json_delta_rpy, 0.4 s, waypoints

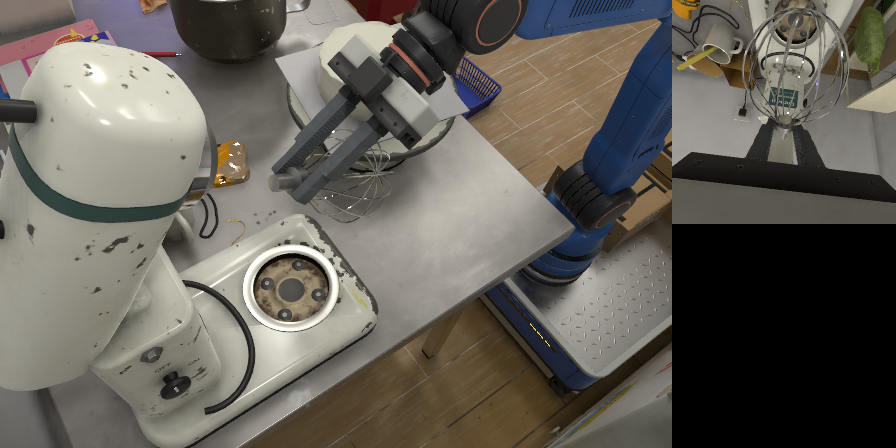R 1056 -135 323, 82 1 -57, -1 100 0, 33. Camera 1246 199 845, -32 -42 -85, -83 55 4

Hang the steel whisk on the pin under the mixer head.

{"arm": {"position": {"x": 39.3, "y": -3.3, "z": 39.7}, "rotation": {"roll": -0.1, "pitch": -4.2, "yaw": -0.5}, "grip": 0.00}}
